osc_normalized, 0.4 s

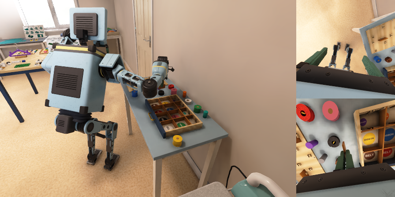R 267 -575 115, 0 0 -100, -81 -58 0, 4. L 366 16 303, 0 0 -100, 0 -100 0, 110. Base. Camera -846 -826 720, 80 27 -54, 31 -95 -2

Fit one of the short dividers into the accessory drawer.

[-0.324, -0.472, -0.002, 0.000, 0.000, 0.000, 0.99, 0.000, 0.000, 0.000, 0.000, 0.000, 0.000, -1.00, 0.000, 0.000, 0.000]
